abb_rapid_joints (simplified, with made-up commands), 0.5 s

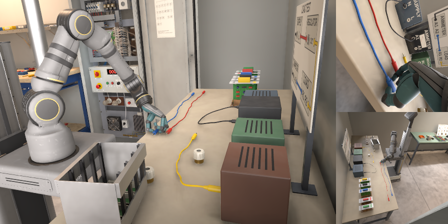R joints -55 25 13 119 -58 61 102, 303 258 0, -1 -40 -92, 100 -3 0, 9, tips 15 24 90, 15 54 91, 6 36 63. Torso joints 519. Base. Camera 658 -573 372, -32 90 -31, 95 32 -7
MoveAbsJ [-54.7,24.6,12.9,118.9,-58.2,60.6,101.5], v10, fine, tool0;
g_MoveTo 8.8;
Set_thumb [14.6,23.7,90.5];
Set_index [14.7,53.7,91.3];
Set_middle [5.5,36.5,62.7];
Set_torso [518.9];
Set_base [0.0,0.0,0.0];

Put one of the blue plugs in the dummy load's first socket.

MoveAbsJ [-54.7,24.7,12.9,119.0,-58.2,60.5,101.5], v10, fine, tool0;
g_MoveTo 2.0;
Set_thumb [14.9,29.5,88.4];
Set_index [15.9,46.3,89.1];
Set_middle [5.5,36.5,61.8];
